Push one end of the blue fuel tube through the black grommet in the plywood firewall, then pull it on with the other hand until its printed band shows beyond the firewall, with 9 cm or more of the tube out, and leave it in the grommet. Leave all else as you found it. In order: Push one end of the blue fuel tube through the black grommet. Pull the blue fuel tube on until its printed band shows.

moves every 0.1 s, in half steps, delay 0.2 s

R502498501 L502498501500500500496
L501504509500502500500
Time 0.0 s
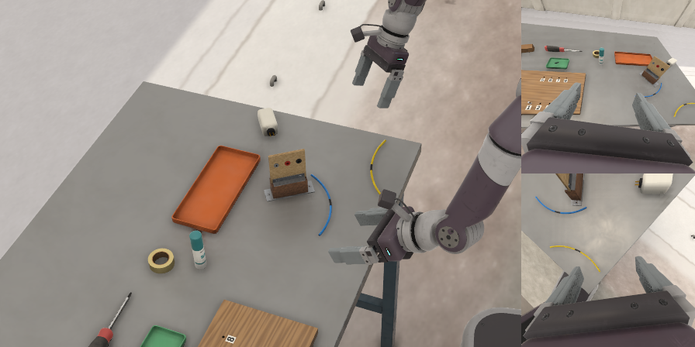C545 R540823633466591476453506588094e596714628 L518802509425550542551504586094e595712496

L499512525500506500488e482506503
L496522545501510498500e472512510
L494530567501512498490e467520519
L493538584501516498500
L495540591499518497490
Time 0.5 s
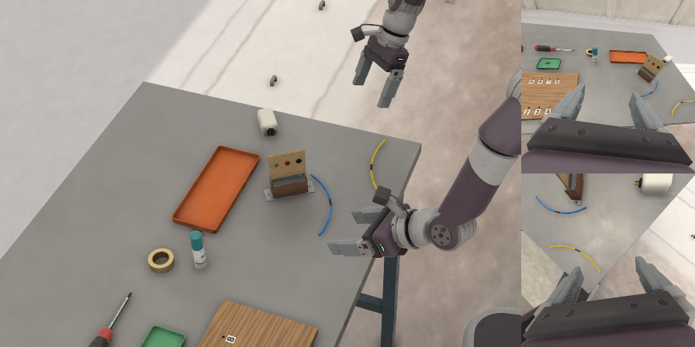C545 R540823633466591476453506588094e596714628 L517808521429551548558503581070e589715498

R503498499 L496542593499518497500
L495542595501518498490
L495542595501518498500
L495542595499518497490
L495542595499518497500
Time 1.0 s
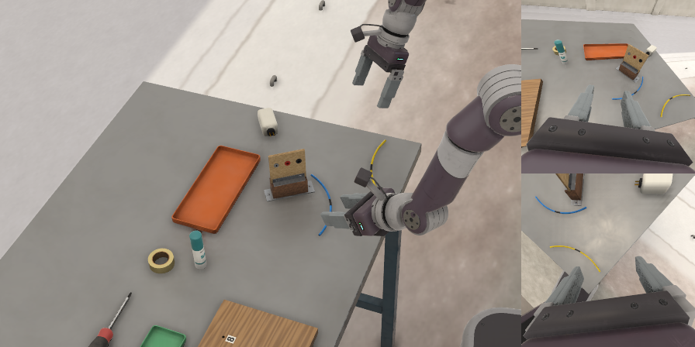C545 R540823633466591476453506588094e596714628 L515820547440554559571502570040e580725509

L496542593501518498490
L497542591501518498500
L497542591499520497492
L497544591499520497500
L497548591499520497500
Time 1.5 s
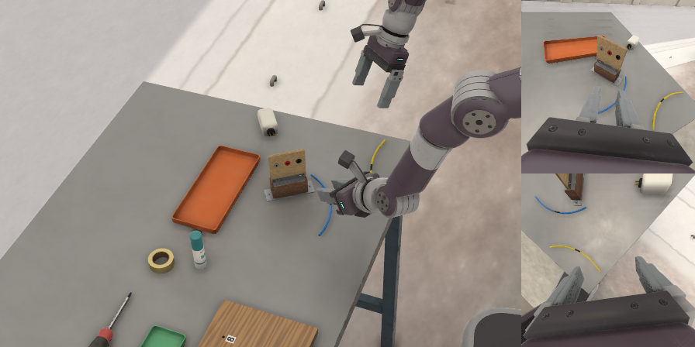C545 R540823633466591476453506588094e596714628 L513831570451555567581501558022e573738522

L496548585499520497500
L496544574499518497500
L497534556500514500500
L499524537500508500500
L500512519
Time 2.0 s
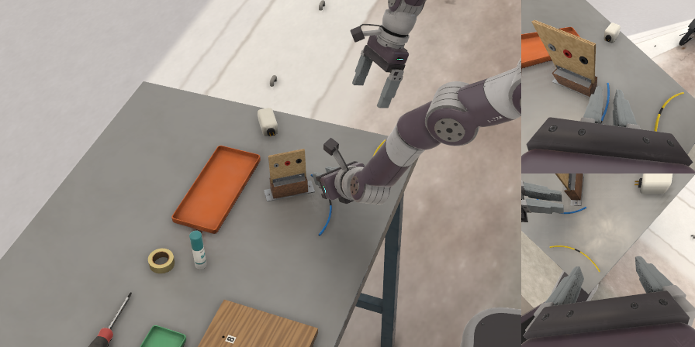C545 R540823634466591476453506588094e596714628 L511844592465557574590500543022e567753533

hold
hold
hold
hold
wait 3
L503496497
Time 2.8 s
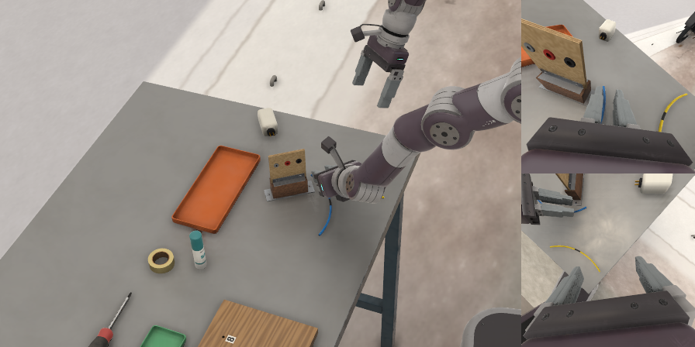C545 R540823634466591476453506588094e596714628 L511846594466557574591500542022e567755535

hold
hold
L501498498500500500497
L501500498
L503504497500498500495
L504506495
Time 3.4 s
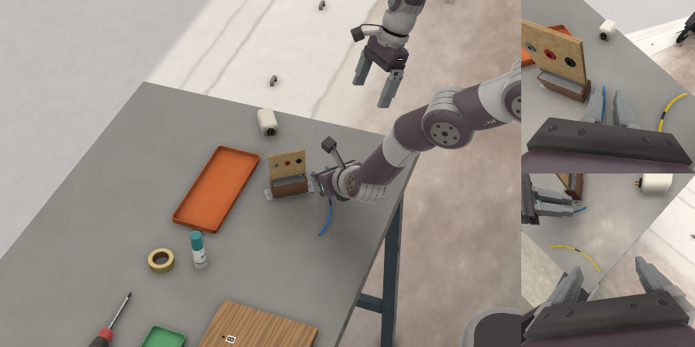C545 R540823633466591476453506588094e596714628 L511846594466558574591500542019e567755534

L502506494
L501506496500498500500
L501508496
L503508499
L503508499
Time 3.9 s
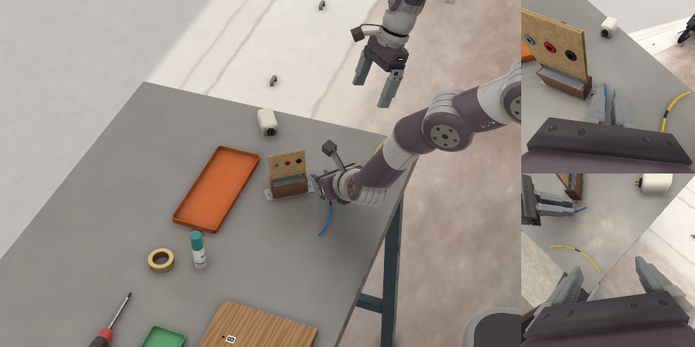C545 R540823633466591476453506588094e596714628 L511848593464558574590500544016e567757534

L503510499
L501510498
L501508498
L501498498
hold
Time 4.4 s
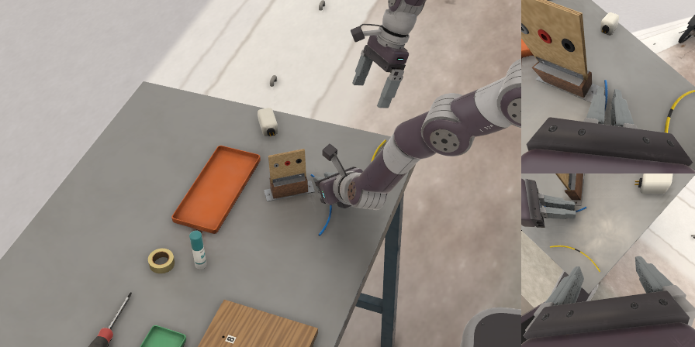C545 R540823633466591476453506588094e596714628 L511850593464557574590500544016e567760534

hold
L503498499
hold
hold
L503498499500500500484
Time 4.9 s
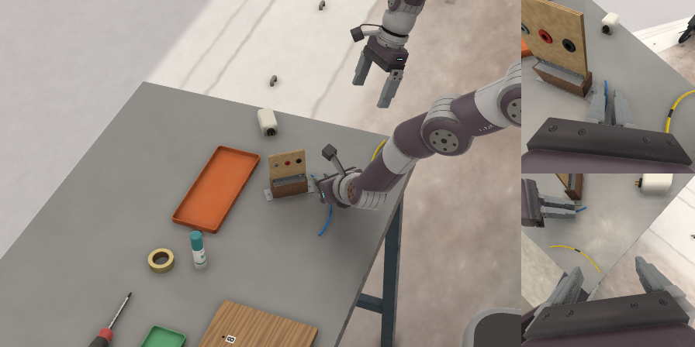C545 R540823633466591476453506588094e596714628 L511850593464558574590500544016e567759534

hold
hold
hold
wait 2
R497498491496510501497 L503490490
R490498480489522501500 L503480482501500503500
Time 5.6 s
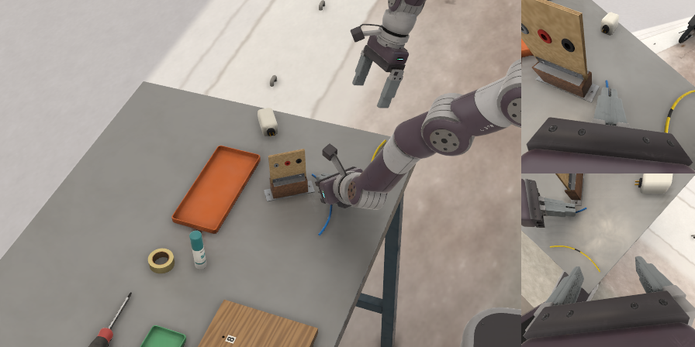C545 R540823633466591476453506588094e596714628 L511850593464558574590500544003e567759535

R482498465482536503492 L503468471502504507500
R476498450474550502483 L502460461503506509500
R470496440468560502500 L499454449504508514500
R465496432461564504490 L495450442505510518500
R463494430459566504500 L489450440505512518500
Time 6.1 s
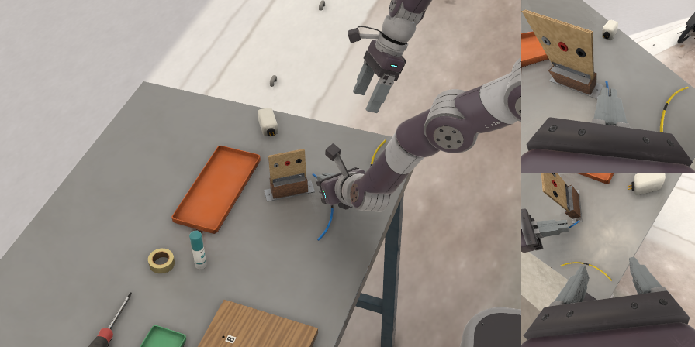C545 R534823623455585474490524596074e595716623 L512842585463553576591506541003e567752528

R464494428457564503491 L487452441504512520500
R462496427455562505500 L482458450505512523500
R462498427452562506492 L478466464507512523500
R461496429451562508500 L476476484507510523500
R465498432450558507500 L477484501505508523500
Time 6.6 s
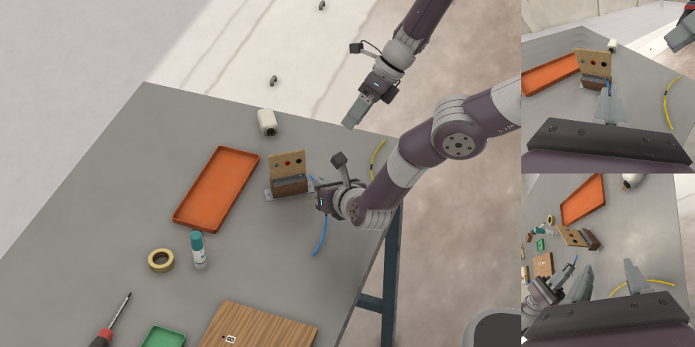C545 R523822604436572473541561568047e595721612 L507830571462542583592522531003e566748517

R469500440454550507500 L484490518503506518500
R476502450460542506500 L492496527503504511500
R484500466469530505500 L495500523
R490500478480520504500 L498500514
R495498490491510503500 L500498508
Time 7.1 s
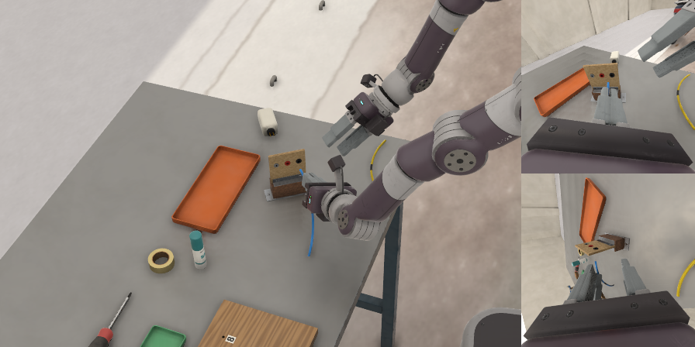C545 R516823590423560478557580520047e594728601 L503828575462534586590533527003e567755518

L501498503
hold
hold
hold
hold
hold
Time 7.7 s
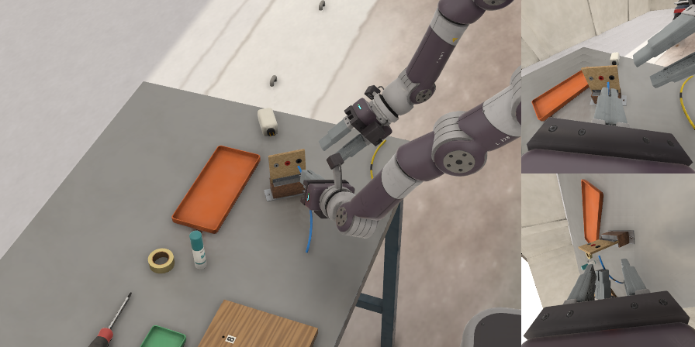C545 R514823588421558479557582511047e594729600 L502829576461534586590533528003e567755518

R504498499 L504498501
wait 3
L500496506498504499500e499502502
L501496511494508498500e495502503
L501498511494510500500e491500503
R502496501e498502499 L501498511496510501500e491502503
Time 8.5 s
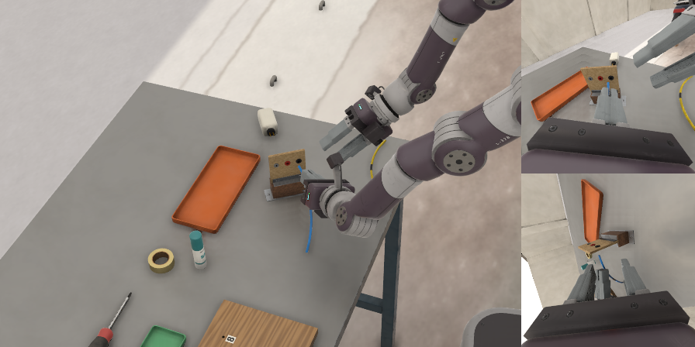C545 R515823588421558479557582511047e594729600 L502828577463535586591533525003e567755519

Re496498501 L501498511e492502504
L500496508498502499500e497500503
Le499502502
L504498501
hold
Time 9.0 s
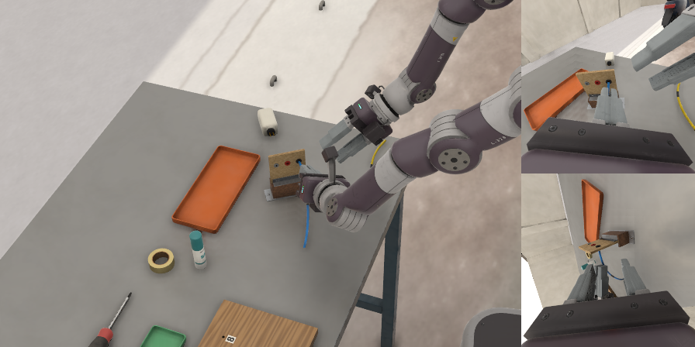C545 R515823588421558479557582511047e594729600 L502828580468538587592534519003e566755520

hold
hold
L498498506
L497498510
hold
L501498503
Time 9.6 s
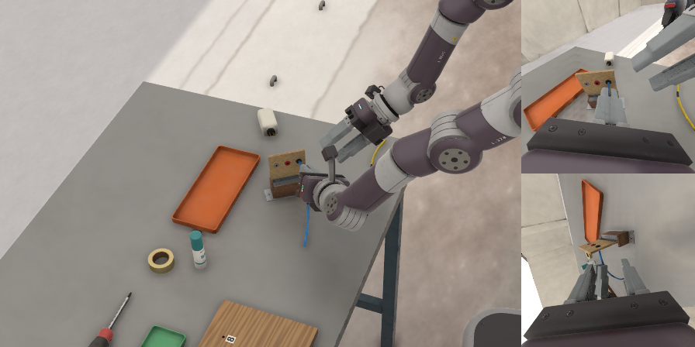C545 R515823588421558479557582511047e594729600 L501828581468538587592534519003e566756520

hold
hold
hold
R498500514496496499500 L501496503
R490502531492490498500
R474504544489484496500 L501498504
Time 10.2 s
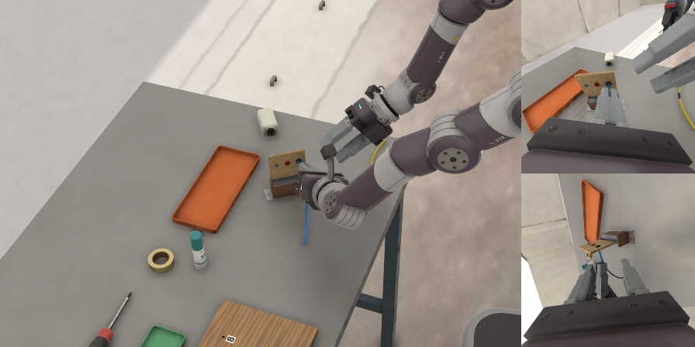C545 R514823588421558479557582511047e593729602 L501828581468538587592534519003e566756521

R456508553485480495500 L500500506
R446510552485478493500
R444510543485478493500 L501498503
R457506529489484495500 L503498503
R474502515493490496500 L503498503
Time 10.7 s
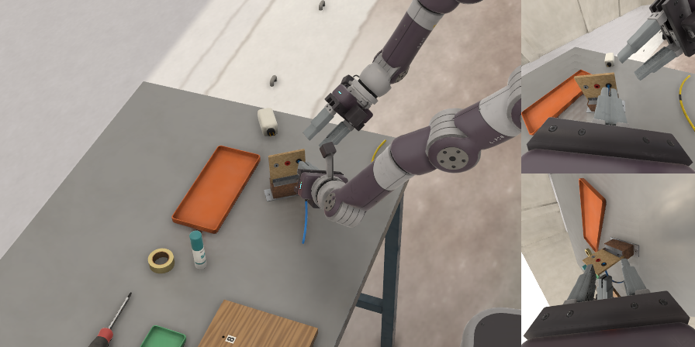C545 R503825601429557459559580511047e582737617 L501828582468538587592534519003e566756521

R488498505497494497500
hold
hold
hold
hold
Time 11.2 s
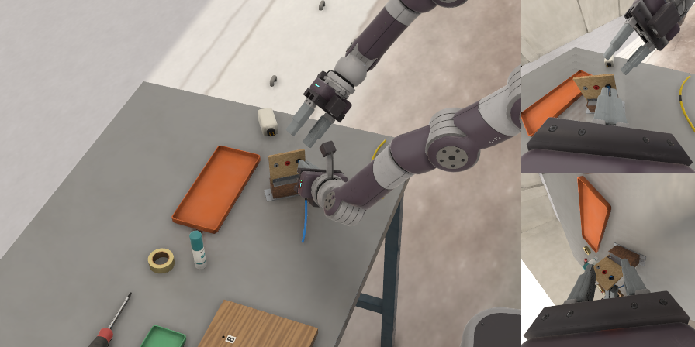C545 R498826604435558451561579512047e579740620 L501828583468538587592534519003e566756521

hold
R497502489499500502492 L500498506
R495506477500500500479 L501496511
R491510470 L500496513
R488510465500500500495 L500496513
R491510468 L500498513
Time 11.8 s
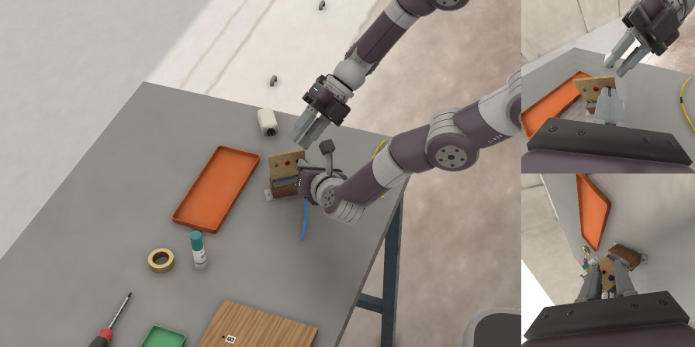C545 R496828600435558451561579512026e578742618 L501828585468538587592534519003e566756523

R495508475 L500496513
R497506484
R497504489
R500500494
hold
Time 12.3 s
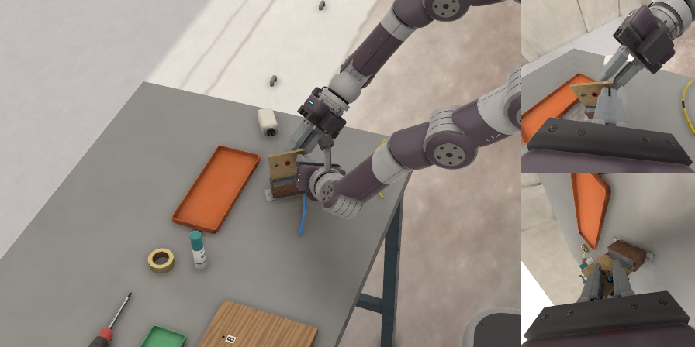C545 R494831594435558451561579512021e576745614 L500828588468538587592534519003e566757524

R503498499499500502479
L502498501
hold
hold
hold
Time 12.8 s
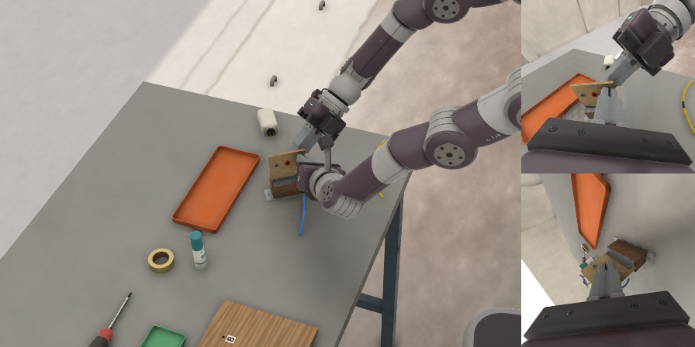C545 R494831593434557451560579511003e576745614 L500828588468538587592534519003e566757524

hold
L503498499500500500521
hold
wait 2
R501498509 L504492493500500500503
R499498525 L508484482
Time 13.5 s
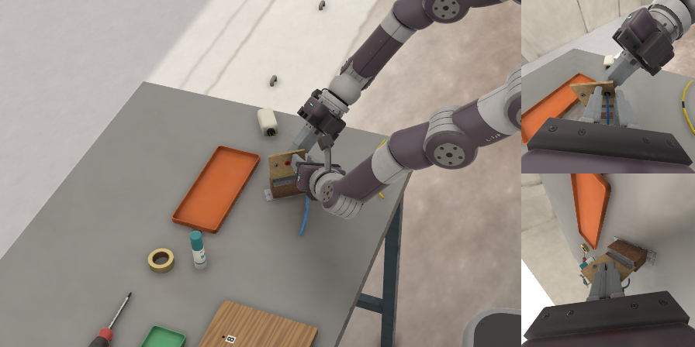C545 R494831593434557451560579511003e576745614 L500828588468538587592534519024e566757524

R494498540 L512474468502500501507
R490496553 L518466457
R493498556 L518466455500500500506
R495498551 L514468461
R492496546 L513472464500502500500
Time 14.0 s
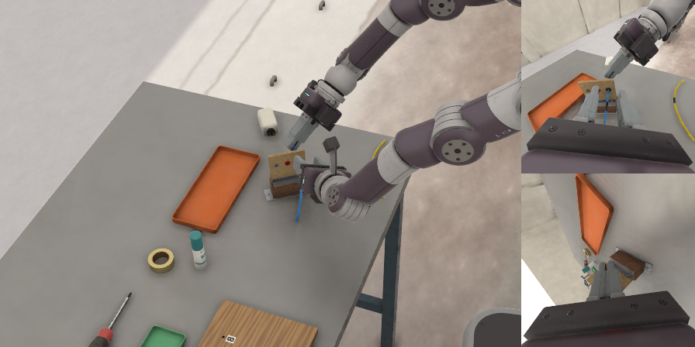C545 R492831605435557450560579512003e576747621 L503822579467537587592534520040e568749519

R491498550 L511476470
R491498556 L510480476498500499500
R492498552 L507486485
R496496541 L504494495500500500503
R499496523
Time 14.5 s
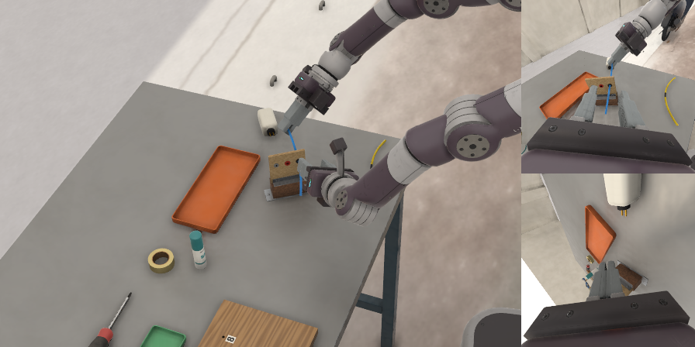C545 R489831620435557450560579511003e576752629 L506816571467538586592534520040e571743515

hold
hold
R503498499
hold
hold
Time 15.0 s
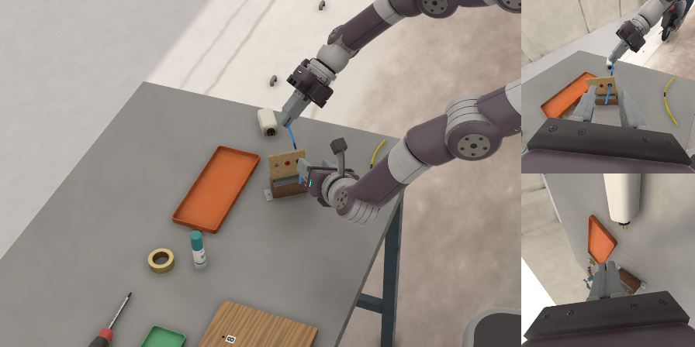C545 R489830622434557451560579511003e576753630 L506816571468538587592534520043e571743514

hold
hold
hold
R501498496
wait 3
R503498499500500500523
hold
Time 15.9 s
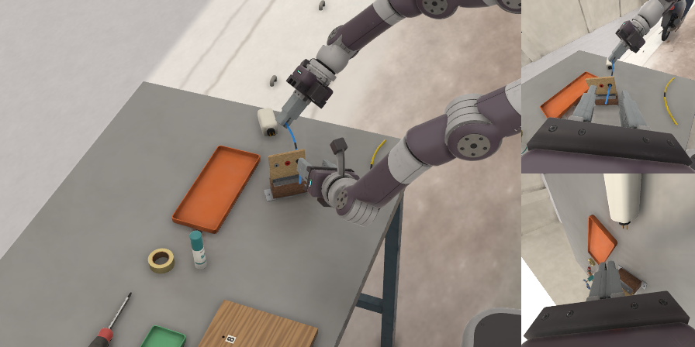C545 R488831622434557451560579511003e576753630 L506816571468538587592534520043e571743514

hold
hold
R508492502500500500503
R513482511
R521470519502500501505
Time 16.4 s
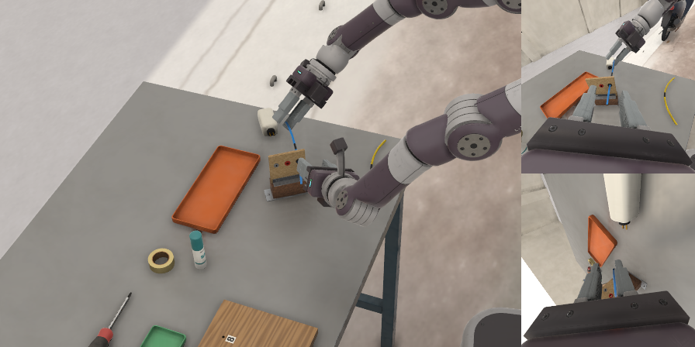C545 R489830622435557451560579511029e576753631 L506816571468538587592534520043e571743514

R529460528
R532454531500500500506
R532452531
R527460527
R521472519
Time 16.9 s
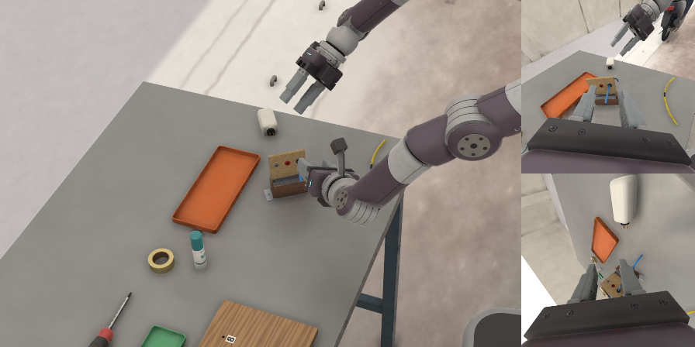C545 R497819630434557452560579511040e581741635 L506816571468538587592534520043e571743514

R514482509
hold
R502496501500500500503
hold
hold
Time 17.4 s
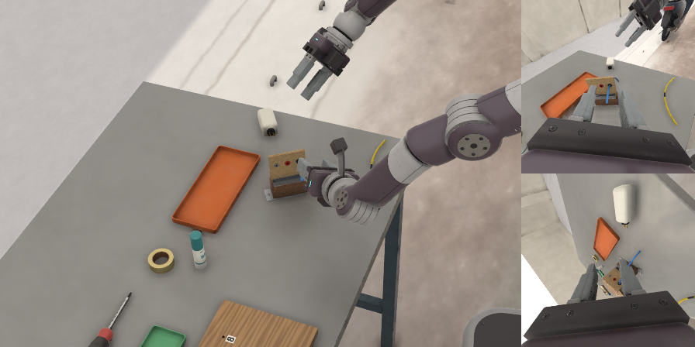C545 R499816632434557451560579512042e583737636 L506816571468538587592534520043e571743514

hold
hold
hold
hold
hold
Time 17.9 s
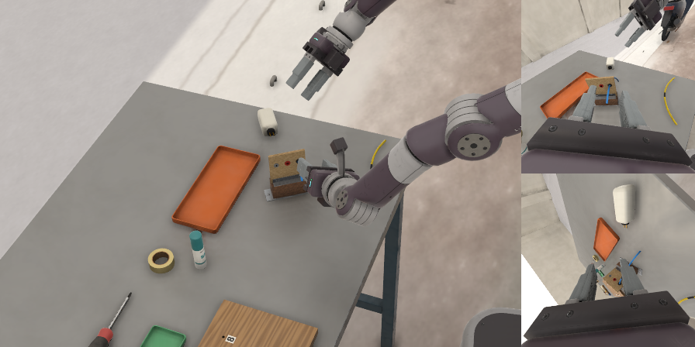C545 R499816633434557451560579512043e583737636 L506816571468538587592534520043e571743515

hold
hold
hold
hold
hold
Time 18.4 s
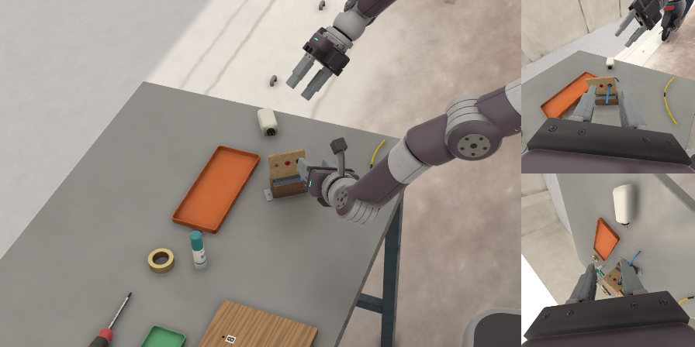C545 R499816633434557451560579512043e583737636 L506816571468538587592534520043e571743515

done
